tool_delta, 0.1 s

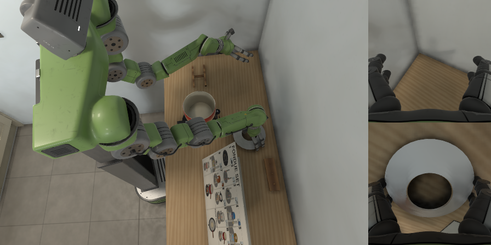R 202 1277 457, 0 100 0, 53 0 -85, 126, tips 19 -87 137, 18 88 137, -18 88 137, -18 -88 137. L 167 1044 859, 72 57 39, 47 0 -88, 126, tips 19 91 135, 18 -91 136, -18 -91 135, -18 91 136. Base. Camera 2040, -11 91 39, 99 11 0

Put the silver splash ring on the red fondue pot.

R498498479500500500500t500511505i500481508m500483507r500518508 L500500501t500500500i500500500m500500500r500500500 B500500500
